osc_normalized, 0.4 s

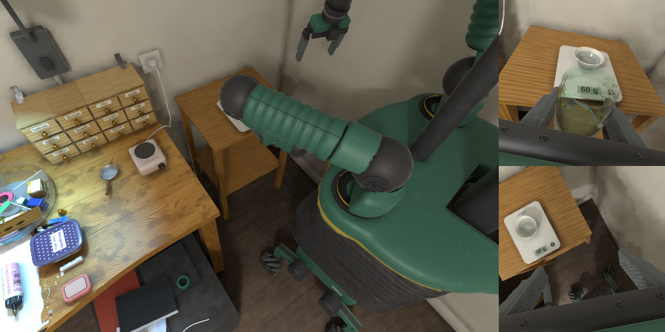R 480 -136 1045, 25 -11 -96, -39 -92 0, 110. L 518 55 797, 83 -25 -50, -29 -96 0, 64. Base. Camera 6 598 1580, 42 -40 -82, -67 -75 2

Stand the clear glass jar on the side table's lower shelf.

[0.005, -0.002, -0.042, 0.000, 0.000, 0.000, -1.00, -0.002, 0.000, -0.046, 0.000, 0.000, 0.000, 0.02, 0.000, 0.000, 0.000]
